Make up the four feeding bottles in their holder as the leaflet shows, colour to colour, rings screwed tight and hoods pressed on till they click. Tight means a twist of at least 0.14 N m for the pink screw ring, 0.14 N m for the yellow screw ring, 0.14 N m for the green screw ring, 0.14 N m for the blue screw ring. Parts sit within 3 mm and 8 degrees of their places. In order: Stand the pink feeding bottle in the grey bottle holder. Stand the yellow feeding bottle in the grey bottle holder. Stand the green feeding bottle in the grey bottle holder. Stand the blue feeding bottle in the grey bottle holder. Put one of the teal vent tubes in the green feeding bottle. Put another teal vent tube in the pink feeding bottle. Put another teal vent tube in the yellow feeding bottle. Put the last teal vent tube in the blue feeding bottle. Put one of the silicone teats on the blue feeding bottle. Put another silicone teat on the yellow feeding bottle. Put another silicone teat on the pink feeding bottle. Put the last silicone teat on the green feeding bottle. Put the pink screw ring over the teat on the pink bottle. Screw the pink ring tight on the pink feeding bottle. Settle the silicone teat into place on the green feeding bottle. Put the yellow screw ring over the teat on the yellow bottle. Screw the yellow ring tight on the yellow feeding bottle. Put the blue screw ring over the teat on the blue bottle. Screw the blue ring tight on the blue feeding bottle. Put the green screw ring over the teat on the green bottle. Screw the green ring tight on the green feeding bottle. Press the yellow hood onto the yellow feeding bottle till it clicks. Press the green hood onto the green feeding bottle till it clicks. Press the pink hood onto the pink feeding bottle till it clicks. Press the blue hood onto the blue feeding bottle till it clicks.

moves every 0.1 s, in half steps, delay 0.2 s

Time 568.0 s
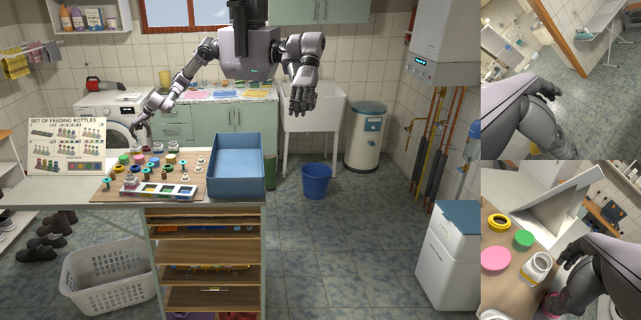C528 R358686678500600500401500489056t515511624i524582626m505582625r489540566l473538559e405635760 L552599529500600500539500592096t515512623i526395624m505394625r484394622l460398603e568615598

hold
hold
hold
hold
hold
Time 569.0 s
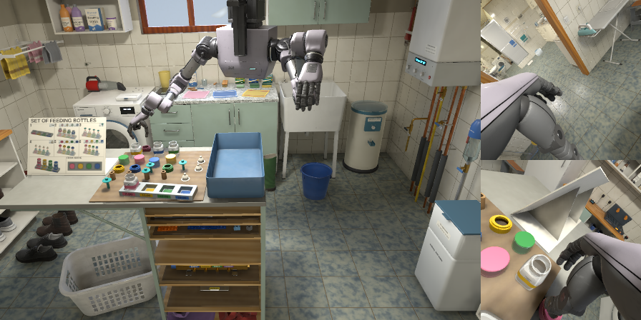C528 R353686672500600500401500486056t515511624i524582626m505582625r489540566l473538559e404641756 L556598536500600500536500593096t515512623i526395624m505394625r484394622l460398603e570615605

R487520473500500500500
R495518490
hold
hold
hold
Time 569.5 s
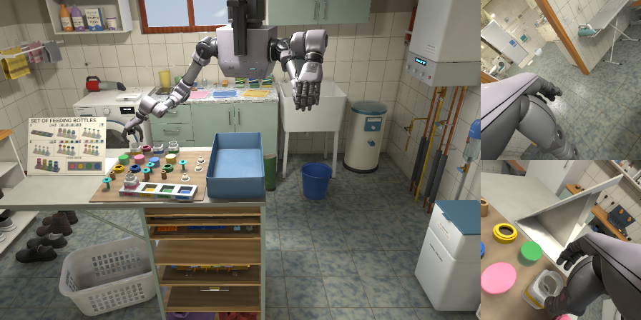C528 R351689667500600500401500486056t515511624i524582626m505582625r489540566l473538559e408648746 L556598536500600500536500593096t515512623i526395624m505394625r484394622l460398603e570615605

R498510499
R498520499
R501526498
R501526498t500502500i500499500m500498500
R500518500t500506500i500495500m500495500
Rt500509500i499492500m500491500
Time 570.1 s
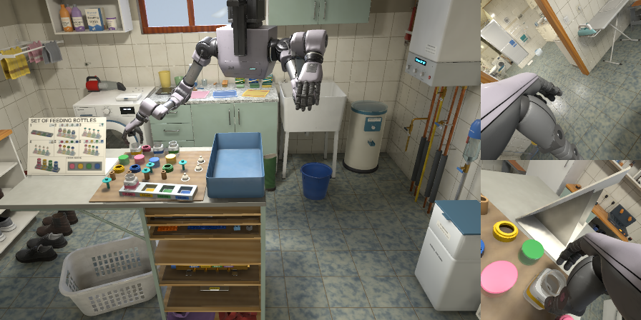C528 R351693666500600500401500486056t515511624i524582626m505582625r489540566l473538559e411650744 L556598536500600500536500593096t515512623i526395624m505394625r484394622l460398603e570615605

R500502500t500511500i499490500m500490500
Rt500511500i499489500m500489500
Rt500498500i499494500m500499500
Rt501503499i500498499m500498499
Rt501511498i500497499m500496498r500500498l500500498
